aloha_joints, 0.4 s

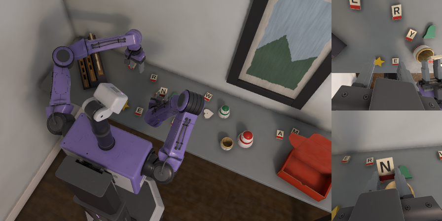R joints 130 4 35 129 1 77 -53, 502 -39 128, 88 18 -44, 19 -98 -2, 35. L joints 117 29 64 80 -27 -101 68, 553 134 217, -8 -6 -99, -13 -99 7, 52. Torso joints 676. Base. Camera -309 -397 1595, 44 18 -88, 41 -91 2
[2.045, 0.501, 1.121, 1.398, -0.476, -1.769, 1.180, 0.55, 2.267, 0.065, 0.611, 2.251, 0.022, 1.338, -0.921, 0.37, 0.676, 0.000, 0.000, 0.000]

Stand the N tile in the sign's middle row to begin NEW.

[1.938, 0.086, 1.073, 0.946, -0.189, -1.905, 1.509, 0.55, 2.189, -0.104, 0.564, 2.117, -0.198, 1.526, -0.873, 0.27, 0.676, 0.000, 0.000, 0.000]
